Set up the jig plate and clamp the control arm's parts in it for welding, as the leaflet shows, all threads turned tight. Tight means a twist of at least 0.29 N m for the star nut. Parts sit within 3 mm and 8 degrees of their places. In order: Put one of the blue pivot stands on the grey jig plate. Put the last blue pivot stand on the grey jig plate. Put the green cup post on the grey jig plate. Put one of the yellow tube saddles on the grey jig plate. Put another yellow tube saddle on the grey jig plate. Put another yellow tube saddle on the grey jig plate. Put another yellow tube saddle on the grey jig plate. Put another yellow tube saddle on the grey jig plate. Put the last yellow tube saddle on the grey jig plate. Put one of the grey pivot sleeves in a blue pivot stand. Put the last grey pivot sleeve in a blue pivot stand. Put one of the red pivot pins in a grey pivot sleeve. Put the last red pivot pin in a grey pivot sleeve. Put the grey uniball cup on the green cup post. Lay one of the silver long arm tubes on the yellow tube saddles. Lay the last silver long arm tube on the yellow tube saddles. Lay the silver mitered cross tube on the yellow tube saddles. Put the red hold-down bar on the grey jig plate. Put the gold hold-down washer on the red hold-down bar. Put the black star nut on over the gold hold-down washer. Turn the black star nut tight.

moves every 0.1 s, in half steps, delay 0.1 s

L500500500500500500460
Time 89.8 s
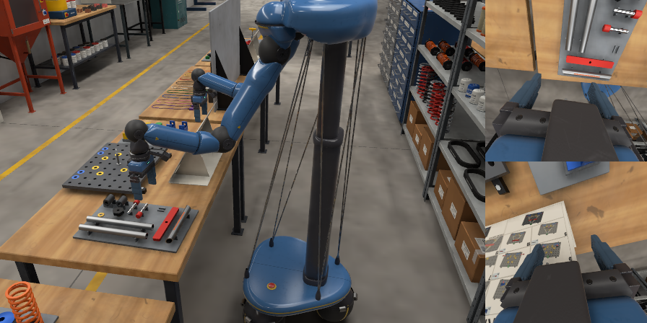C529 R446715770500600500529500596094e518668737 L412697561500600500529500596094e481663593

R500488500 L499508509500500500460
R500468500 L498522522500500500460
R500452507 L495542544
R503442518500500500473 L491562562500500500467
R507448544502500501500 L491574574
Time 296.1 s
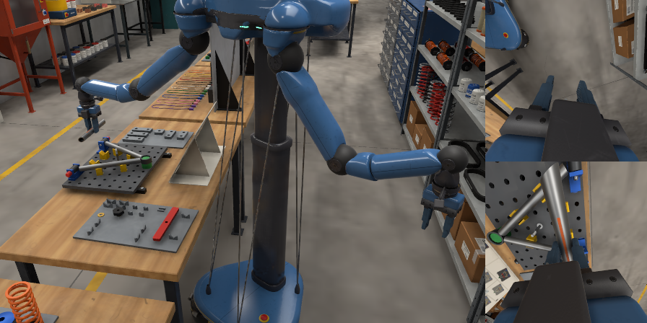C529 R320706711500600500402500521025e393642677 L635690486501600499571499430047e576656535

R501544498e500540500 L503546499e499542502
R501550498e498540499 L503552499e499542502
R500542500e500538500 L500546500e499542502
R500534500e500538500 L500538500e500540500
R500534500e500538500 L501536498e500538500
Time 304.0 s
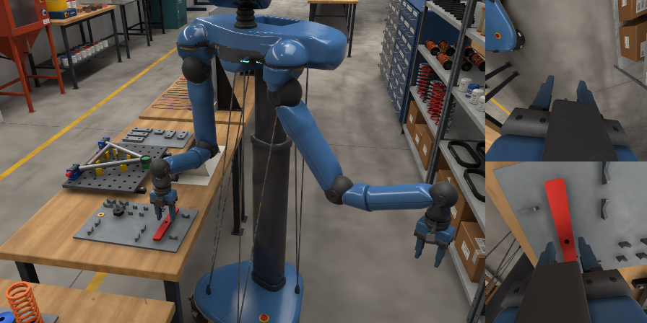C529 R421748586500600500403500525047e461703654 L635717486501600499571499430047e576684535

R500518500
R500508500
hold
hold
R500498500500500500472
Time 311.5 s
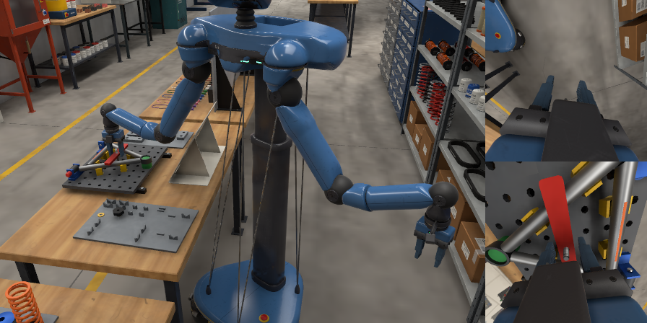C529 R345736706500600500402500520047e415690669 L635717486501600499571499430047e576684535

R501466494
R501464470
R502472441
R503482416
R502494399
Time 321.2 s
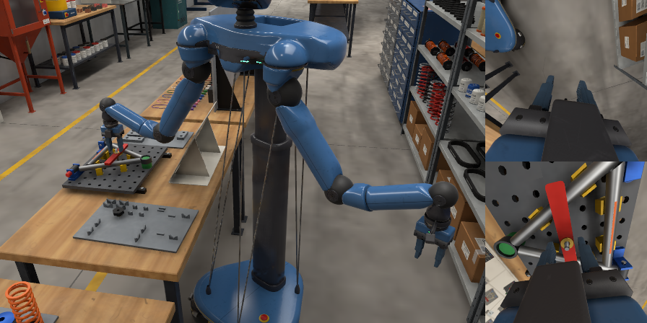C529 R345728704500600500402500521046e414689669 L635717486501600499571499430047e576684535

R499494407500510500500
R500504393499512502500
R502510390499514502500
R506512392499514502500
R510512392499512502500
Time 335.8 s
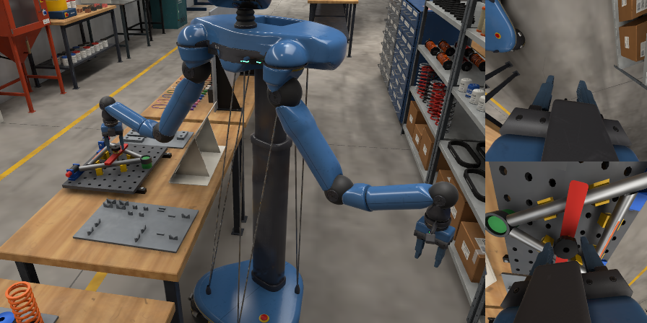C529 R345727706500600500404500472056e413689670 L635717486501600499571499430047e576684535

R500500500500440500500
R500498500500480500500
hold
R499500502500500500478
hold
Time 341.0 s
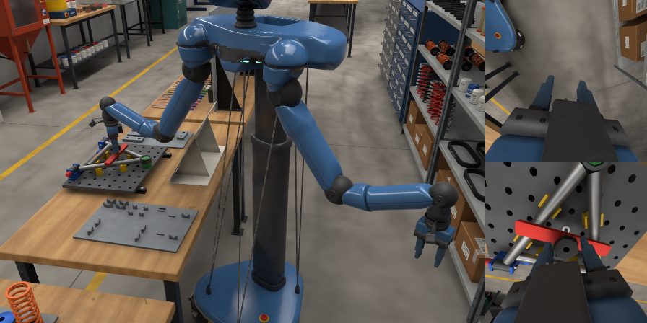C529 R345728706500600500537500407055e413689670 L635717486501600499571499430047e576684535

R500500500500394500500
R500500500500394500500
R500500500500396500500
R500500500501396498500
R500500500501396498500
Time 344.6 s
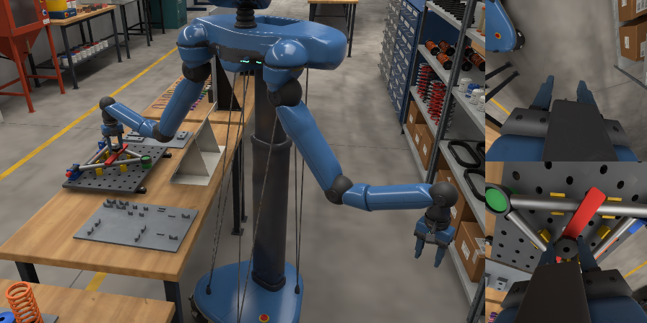C529 R345728706500600500408500460043e413689670 L635717486501600499571499430047e576684535

R498500499502608501500
R500500500502608501500
R500500500500608500500
R500500500502608501500
R500500500502608501500
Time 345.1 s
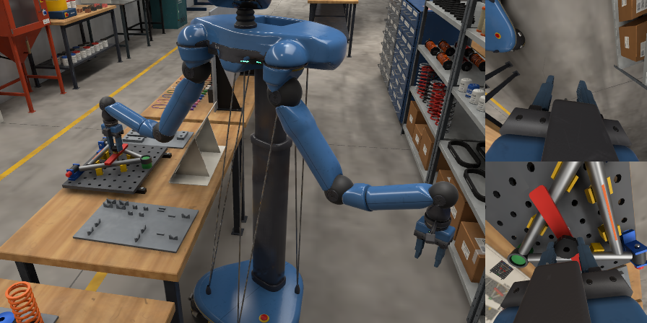C529 R345728706500600500418501558043e413689670 L635717486501600499571499430047e576684535

R500500500502608501500
R500500500502608501500
R500500500502608501500
R500500500502608501500
R500498500502608501500
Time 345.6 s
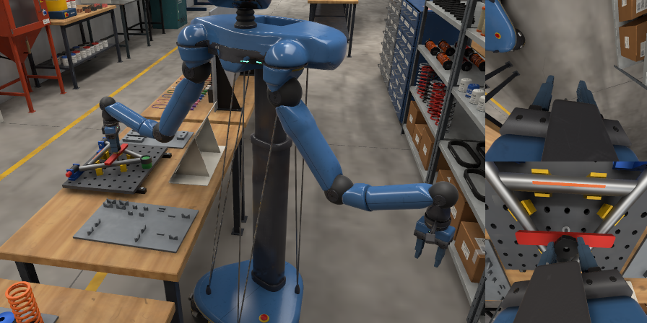C529 R345728706500600500507500600043e413689670 L635717486501600499571499430047e576684535

R500498500500608500500
R500498500500608500500
R500498500500608500500
R498498499500608500500
R498498499500608500500
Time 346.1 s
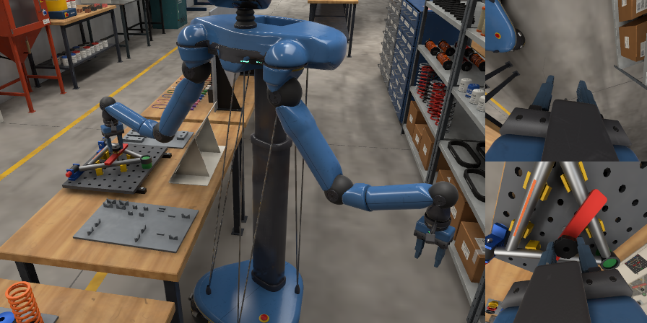C529 R345728706500600500589500545043e413689670 L635717486501600499571499430047e576684535

R500498500500608500500
R500498500500608500500
R500498500500608500500
R498498499500608500500
R498498499500608500500
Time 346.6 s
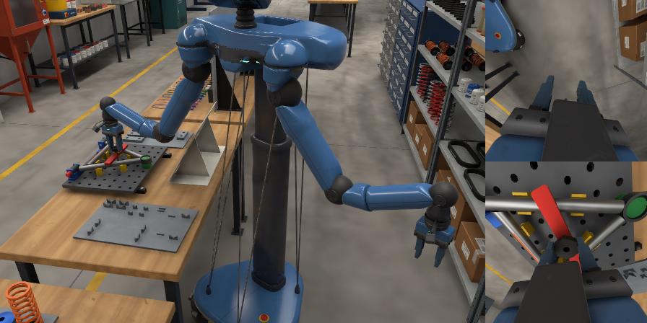C529 R345728706500600500585500447043e414689670 L635717486501600499571499430047e576684535

R498498499500608500500
R498498499500608500500
R498498499500608500500
R498498499500600500512
R500498500500562500500
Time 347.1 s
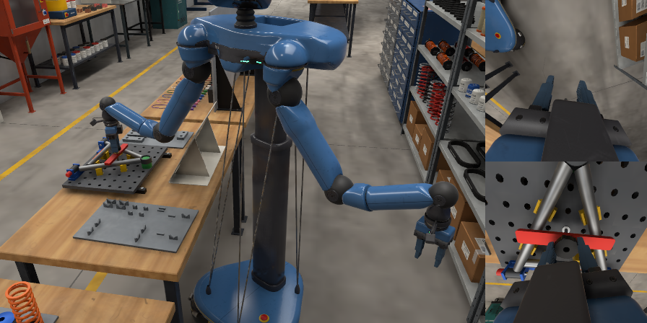C529 R345728706500600500498500400043e413689670 L635717486501600499571499430047e576684535

hold
hold
hold
R500500500500500500500
R500500500500498500500
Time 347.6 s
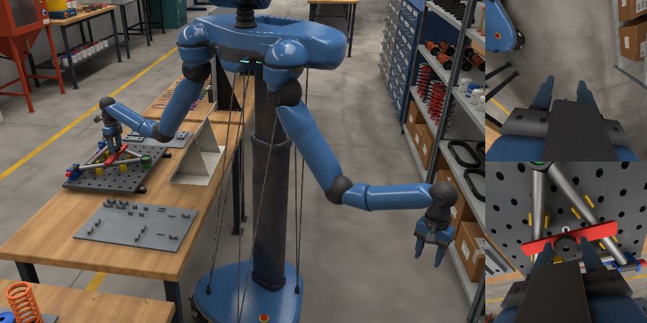C529 R345728706500600500471500404055e413689670 L635717486501600499571499430047e576684535

R500502500500484500500
R500502500500466500500
R500502500500436500500
R500500500500410500500
R500500500500400500500
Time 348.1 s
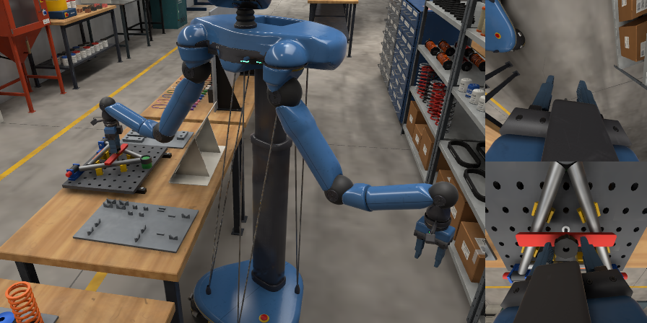C529 R345728706500600500508500400055e413689670 L635717486501600499571499430047e576684535

R500500500500398500500
R500500500500398500500
R500498500500398500500
R502498501500398500500
R502500501500398500500
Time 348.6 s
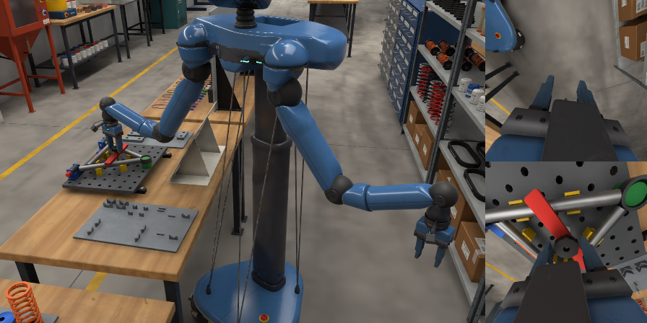C529 R345728706500600500587500450055e413689670 L635717486501600499571499430047e576684535

R500500500500398500500
R500500500501396498500
R500500500501398498500
R500500500500398500500
R500498500500398500500
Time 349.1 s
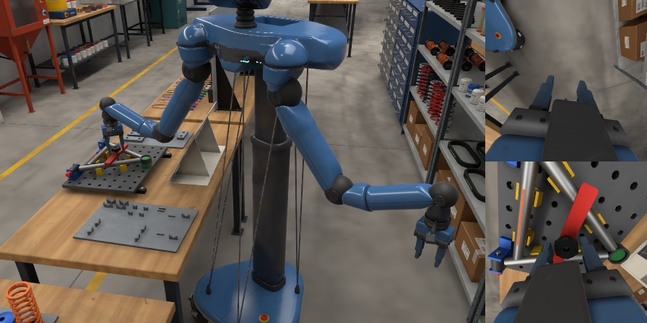C529 R345728706500600500590500544055e413689670 L635717486501600499571499430047e576684535

R500498500500398500500
R500500500500398500500
R500500500500396500500
R500500500500398500500
R500500500500398500500
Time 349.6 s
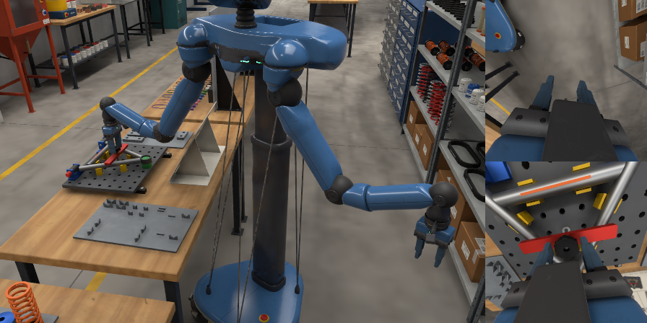C529 R345728706500600500513500599055e414689670 L635717486501600499571499430047e576684535

R500500500501398498500
R500500500501398498500
R500498500500398500500
R500500500500396500500
R500500500500398500500
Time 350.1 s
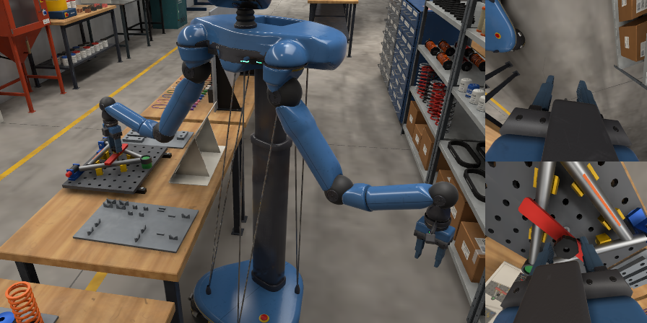C529 R345728706500600500425500566055e413689670 L635717486501600499571499430047e576684535

R500500500500398500500
R500500500500398500500
R500500500500404500500
R500500500500440500500
R500498500500480500500
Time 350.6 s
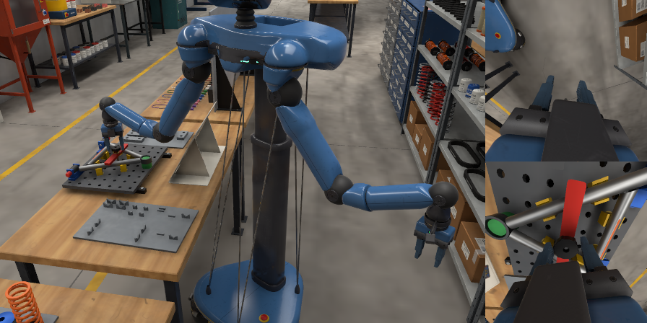C529 R345728706500600500402500481055e413689670 L635717486501600499571499430047e576684535

hold
R500500500500500500478
hold
hold
hold
hold
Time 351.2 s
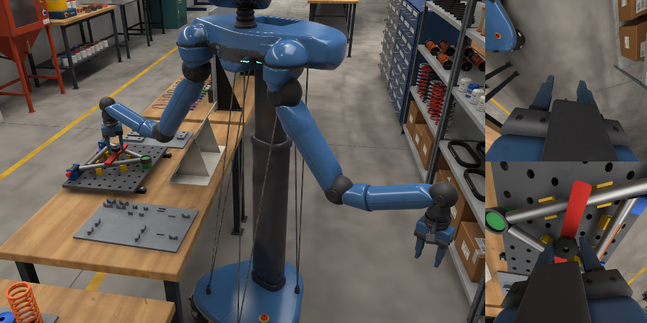C529 R345728706500600500403500477044e413689670 L635717486501600499571499430047e576684535

hold
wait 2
R500500500501544503500
R500500500501590503500
R500498500499606502500
R500498500501604503500
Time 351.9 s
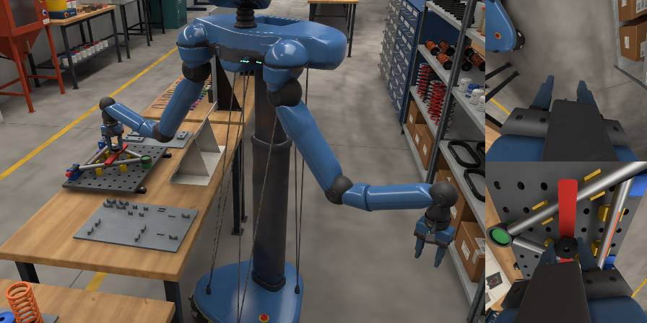C529 R345728706501600500401501510043e413689670 L635717486501600499571499430047e576684535

R500498500502604501500
R500498500502606501500
R500498500502606501500
R500498500502606501500
R500498500502606501500
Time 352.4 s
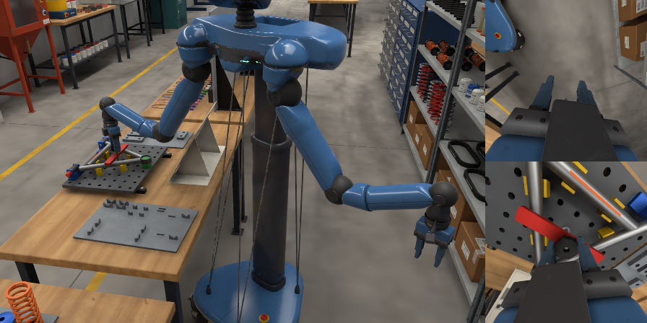C529 R345728706500600500455500589043e413689670 L635717486501600499571499430047e576684535

R500498500502606501500
R500498500502606501500
R500498500502606501500
R500498500500606500500
R500498500500606500500
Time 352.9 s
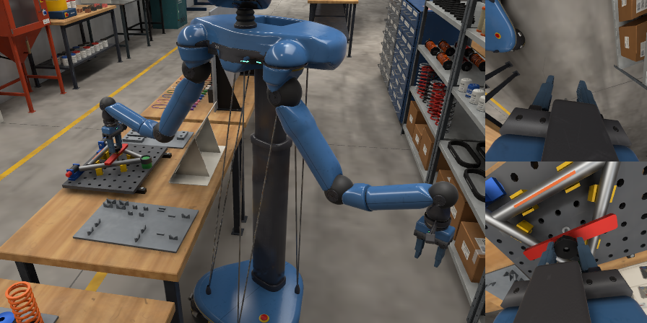C529 R345728706500600500552500585043e413689670 L635717486501600499571499430047e576684535

R500498500500606500500
R501498498500604500500
R499498497500604500500
R499498497500606500500
R498498499500606500500
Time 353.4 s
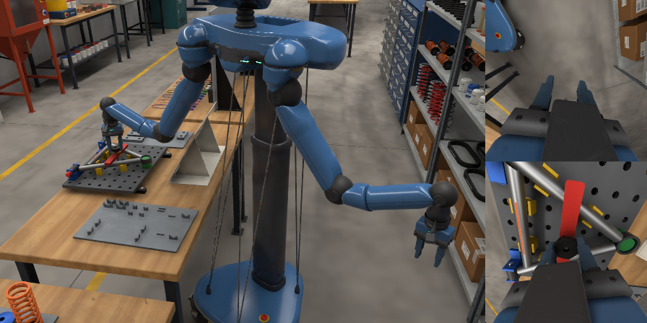C529 R345728706500600500600500502043e414689670 L635717486501600499571499430047e576684535

R498498499500606500500
R498498499500606500500
R498498499500604500500
R498498499500604500500
R498496499500606500500
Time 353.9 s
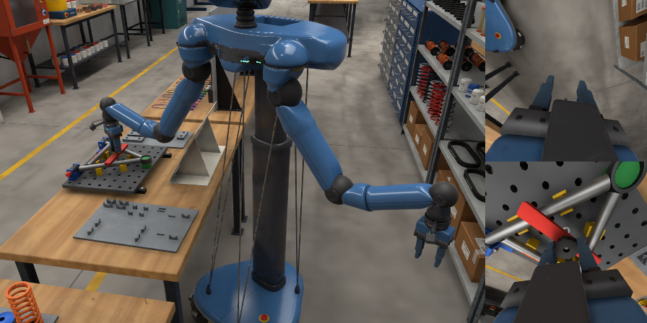C529 R345728706500600500555500416043e414689670 L635717486501600499571499430047e576684535

R498496499500606500500
R498496499500598500500
R498496499500560500500
hold
R498496499499504502500
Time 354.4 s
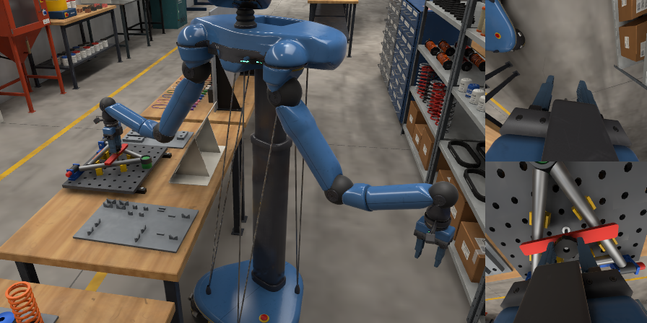C529 R345728706500600500472500404043e414689669 L635717486501600499571499430047e576684535

hold
hold
R498496499500498500512
hold
hold
hold
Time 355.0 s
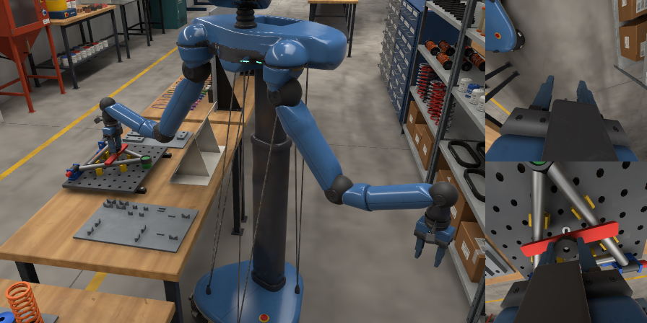C529 R345728706500600500471500404044e413689669 L635717486501600499571499430047e576684535

hold
hold
R502502501500498500500
R502502501500484500500
R500502500500466500500
R500500500500436500500
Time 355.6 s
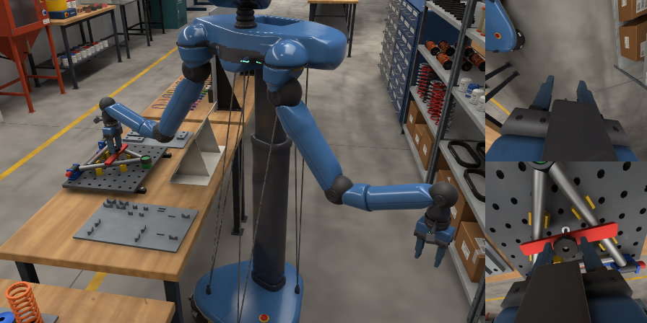C529 R345728706500600500476500403055e413689669 L635717486501600499571499430047e576684535

R500500500500410500500
R500500500500400500500
R500500500500398500500
R500500500500398500500
R500500500500398500500
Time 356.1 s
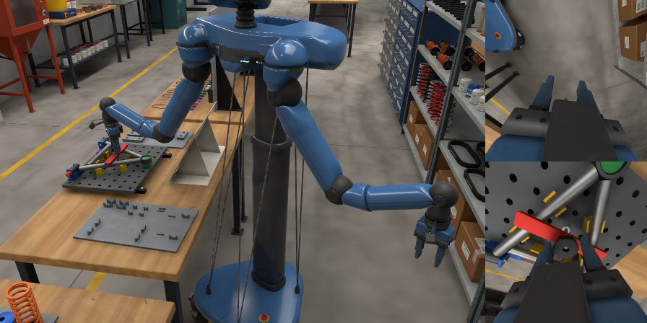C529 R345728706500600500553500416055e414689669 L635717486501600499571499430047e576684535

R500498500500398500500
R500498500500398500500
R500500500500398500500
R499500502501396498500
R500500500501398498500
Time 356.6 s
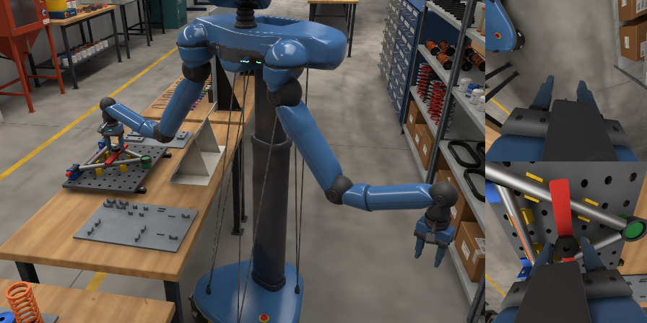C529 R345728706499600500600501497055e414689669 L635717486501600499571499430047e576684535

R500498500500398500500
R500500500500396500500
R500500500500398500500
R500500500500398500500
R502500501501398498500
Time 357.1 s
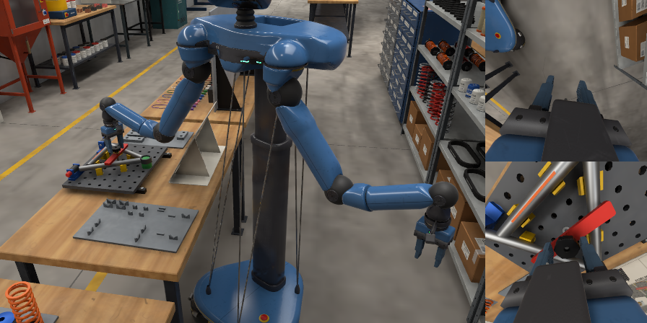C529 R345728706500600500558500581055e414689669 L635717486501600499571499430047e576684535

R500500500501398498500
R500498500500398500500
R500498500500398500500
R500500500500398500500
R500500500500396500500
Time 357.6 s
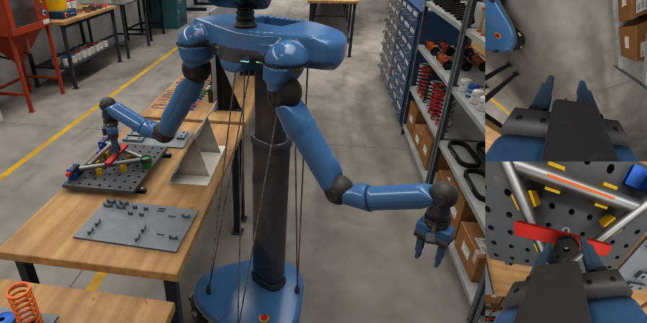C529 R345728706500600500465500594055e414689670 L635717486501600499571499430047e576684535

R500500500500396500500
R500500500500398500500
R500500500500398500500
R500500500500398500500
R500500500502406501500
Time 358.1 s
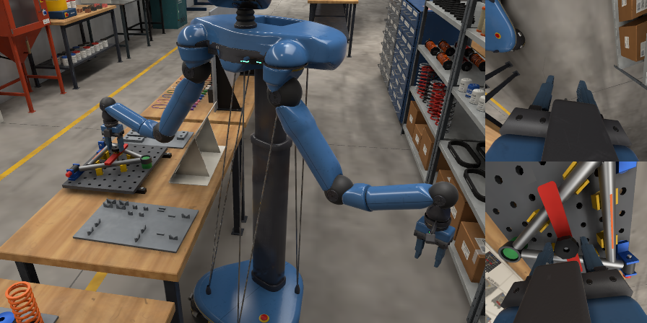C529 R345728706500600500403500523055e413689670 L635717486501600499571499430047e576684535

R500498500502442501500
R500498500500480500500
hold
R500500500500500500478
hold
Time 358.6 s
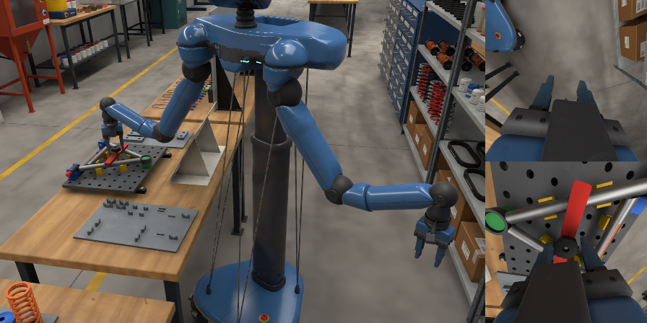C529 R345728706500600500403500477055e413689670 L635717486501600499571499430047e576684535

hold
hold
hold
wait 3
R500500500500546500500
R500500500500590500500
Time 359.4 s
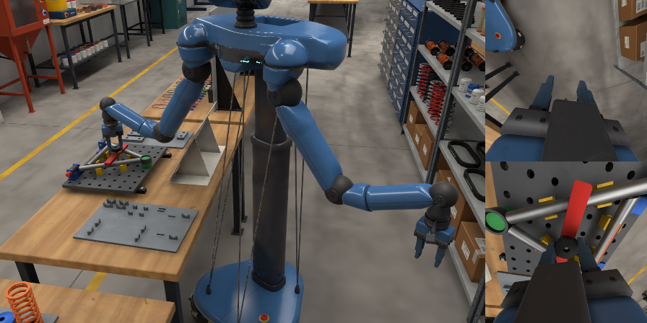C529 R345728706500600500403500477042e414689670 L635717486501600499571499430047e576684535

R500500500500604500500
R500500500500604500500
R500500500500606500500
R500500500500606500500
R500500500500606500500
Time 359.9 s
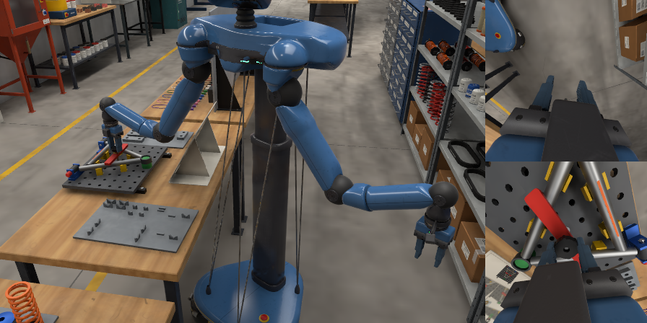C529 R345728706500600500424500565043e413689670 L635717486501600499571499430047e576684535

R500500500500606500500
R500500500500606500500
R500500500500604500500
R500500500500604500500
R500498500500606500500
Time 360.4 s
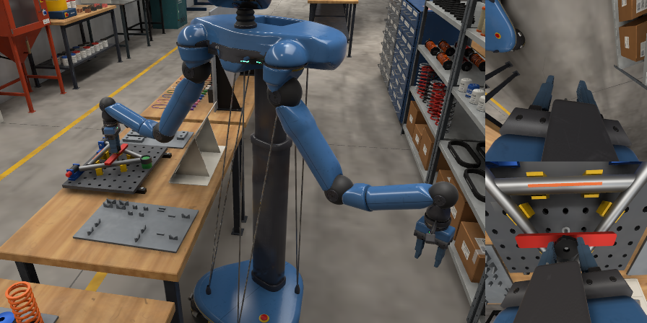C529 R345728706500600500514500599043e413689670 L635717486501600499571499430047e576684535

R500498500500606500500
R501498498500606500500
R501498498500606500500
R501498498502606501500
R501498498500606500500
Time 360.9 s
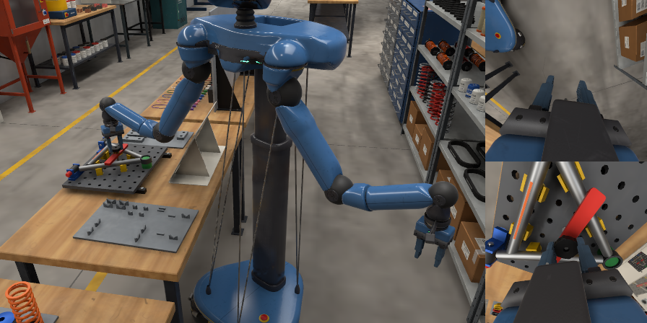C529 R345728706500600500591500541043e413689670 L635717486501600499571498430047e576684535

R499498497500606500500
R498498499500608500500
R498498499500604500500
R498498499500580500500
R500500500500476500500
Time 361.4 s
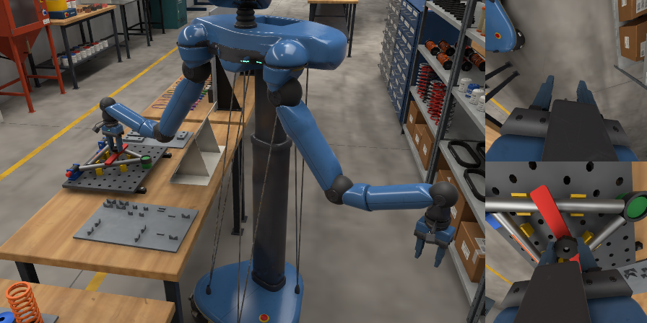C529 R345728706500600500585500447043e413689670 L635717486501600499571499430047e576684535

hold
hold
hold
hold
R498500499500502500500
R498500499500510500500
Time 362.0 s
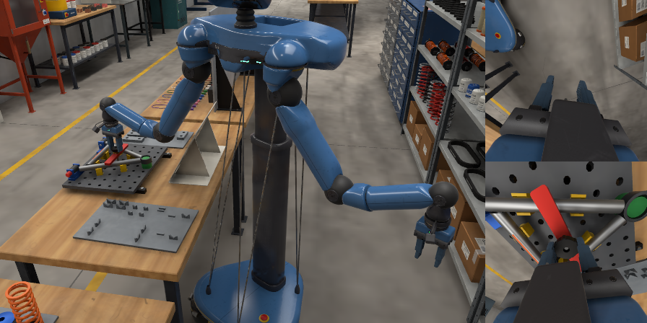C529 R345728706500600500589500455043e413689670 L635717486501600499571499430047e576684535

R498500499500516500500
R500500500500520500500
R500500500500522500500
R500500500500524500500
R498500499500522500500
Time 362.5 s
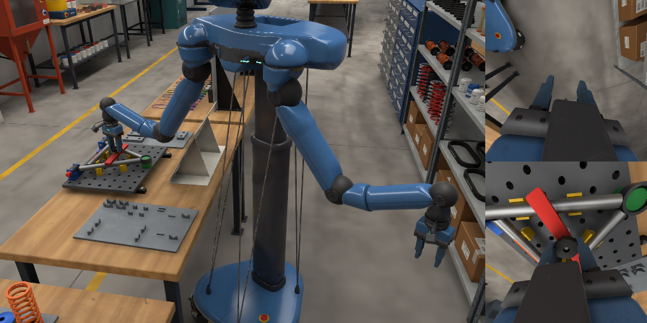C529 R345728706500600500584500445043e413689670 L635717486501600499571499430047e576684535

R498500499500520500500
R498500499500516500500
hold
hold
R500500500500506500519
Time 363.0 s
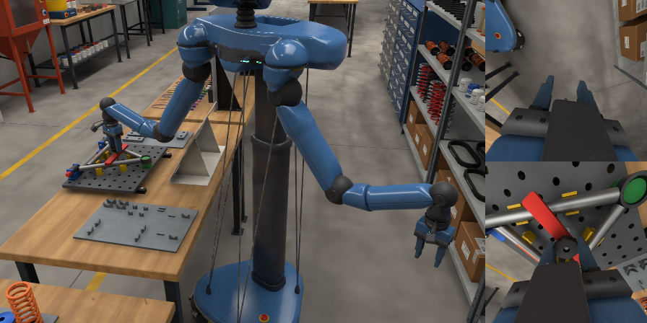C529 R345728706500600500578500438043e413689670 L635717486501600499571499430047e576684535

hold
hold
hold
R500498500
hold
hold
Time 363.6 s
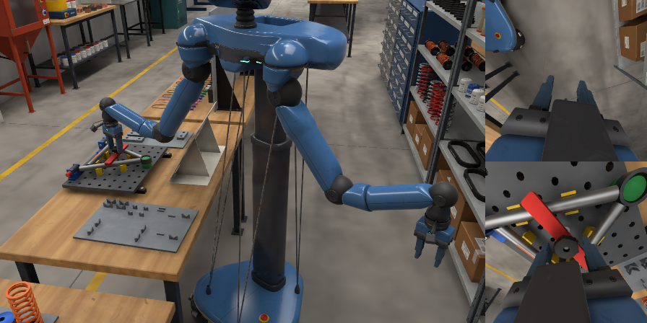C529 R345728706500600500577500436062e413689670 L635717486501600499571499430047e576684535

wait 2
R500484500
R500466500
R496448502504500509500
R494440503509500517500
R492446505509500517500
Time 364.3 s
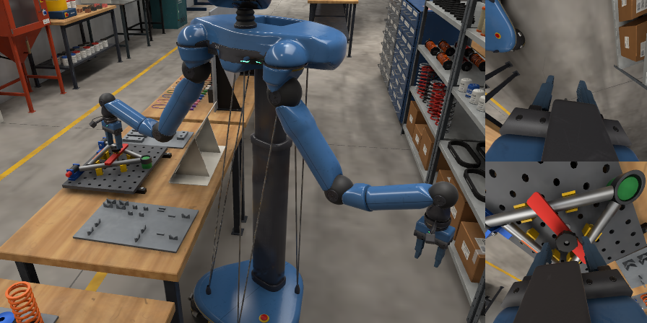C529 R345722706497600501577503436062e413689670 L635717486501600499571499430047e576684535

R490456506508500514500
R483458509506500513500
R477458512506500510500
R481468509503500506500
R488482505501500505500
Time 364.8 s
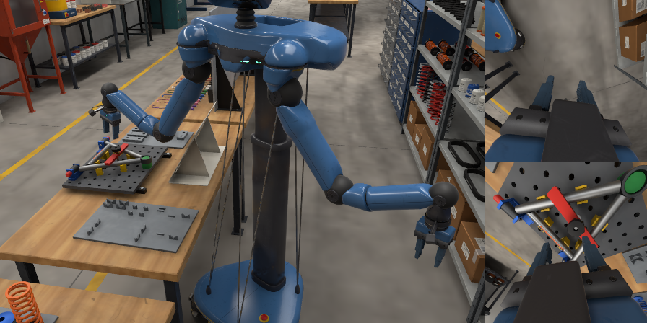C529 R341708708484598509575518437062e412688670 L635717486501600499571499430047e576684535

R494490503501500503500
R499496502
hold
hold
hold
